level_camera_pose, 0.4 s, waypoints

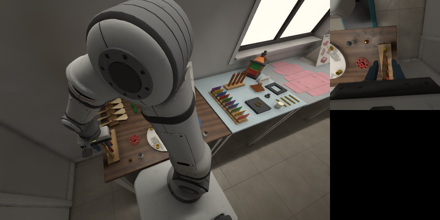R -284 551 229, -2 100 -1, -93 -3 -36, 34. Base. Camera 728, 0 78 63, 100 0 0
R429638307498600499407497464034 B500500500

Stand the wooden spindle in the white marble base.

R429638307498600499407497464000
